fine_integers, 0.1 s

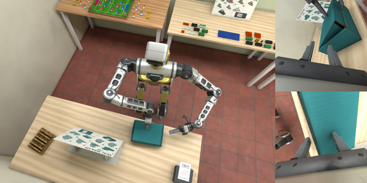R 416 -7 884, 27 -1 -96, 96 -1 27, 62. L 460 173 894, 39 -91 -15, -34 1 -94, 38. Base. Camera 767 -1 2188, -42 -9 -90, -15 99 -2
41640,-683,88370,20839,20594,2839,6217,45954,17269,89416,-8272,21872,-20113,3752,0,0,0

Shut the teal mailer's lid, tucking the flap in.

41371,-758,86672,20840,20652,2808,6205,47069,21048,89795,-9457,21932,-19164,3753,4,-2,-1
